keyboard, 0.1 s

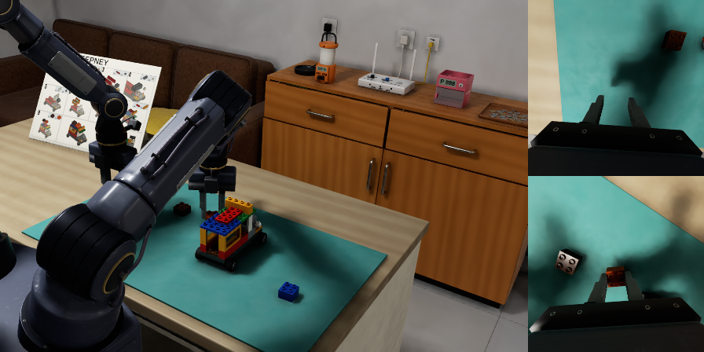R -96 690 1215, 0 100 0, 100 0 1, 31. L -326 636 1203, 0 100 0, 87 0 -50, 44. Base. Camera 719, 2 43 90, 100 -5 0

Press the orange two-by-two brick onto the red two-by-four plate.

R> x10
